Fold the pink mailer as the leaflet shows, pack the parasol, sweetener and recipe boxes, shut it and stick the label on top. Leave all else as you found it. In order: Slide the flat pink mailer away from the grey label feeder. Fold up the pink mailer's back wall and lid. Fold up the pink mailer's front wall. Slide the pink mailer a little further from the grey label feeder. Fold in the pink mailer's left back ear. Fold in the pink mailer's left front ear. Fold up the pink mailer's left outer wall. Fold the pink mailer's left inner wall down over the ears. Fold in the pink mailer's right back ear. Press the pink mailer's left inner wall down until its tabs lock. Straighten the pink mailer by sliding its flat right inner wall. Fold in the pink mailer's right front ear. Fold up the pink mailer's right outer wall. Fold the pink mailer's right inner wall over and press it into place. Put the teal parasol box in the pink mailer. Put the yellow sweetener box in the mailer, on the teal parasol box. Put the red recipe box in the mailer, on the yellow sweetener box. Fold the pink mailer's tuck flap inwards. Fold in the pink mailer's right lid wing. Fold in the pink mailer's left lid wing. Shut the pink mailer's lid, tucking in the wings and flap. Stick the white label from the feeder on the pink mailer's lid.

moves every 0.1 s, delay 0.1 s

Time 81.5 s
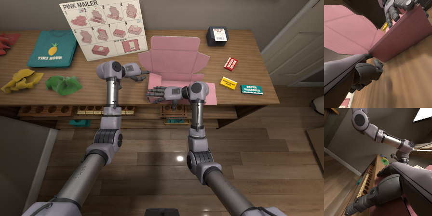C568 R500663321459591505409459503096t553486617i526602626m505661591r479651588l456622586e537642242 L461661363509594532408520467000t542416585i530358599m505460564r489463558l473464555e442629263 E500569

Rl499503496
Rr501490513 Li501496494
Rm500490513r501490513l499503496
R503513497r501490513l499502496
Rl500500499
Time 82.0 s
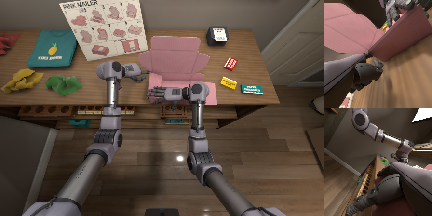C568 R500664321458591505409458503096t552486617i526602626m505662589r479653586l455625582e537642241 L461661363509594532408520467000t542416585i530357597m505460564r489463558l473464555e442629263 E500569

Rl500499501
Rt501500500l500501498
Rl499503496
Li500497497
Li500498499
